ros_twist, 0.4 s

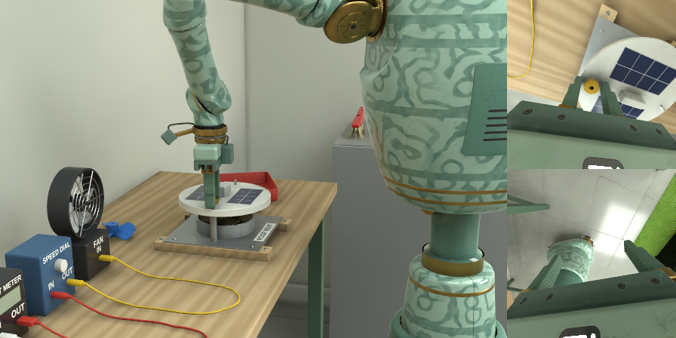R 372 -293 -8, 0 0 -100, 0 -100 0, 110. L 130 485 118, 0 0 -100, 92 -39 0, 34. Base. Camera -1179 735 545, 93 -24 -27, -25 -97 -1

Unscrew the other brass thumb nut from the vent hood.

right_twist: {linear: {x: 0.000, y: 0.000, z: 0.000}, angular: {x: 0.00, y: 0.00, z: 0.00}}
right_gripper: {position: 0.110}
left_twist: {linear: {x: -0.003, y: 0.000, z: -0.001}, angular: {x: 0.00, y: -0.03, z: -2.21}}
left_gripper: {position: 0.034}
cmd_vel: {linear: {x: 0.000, y: 0.000}, angular: {z: 0.000}}
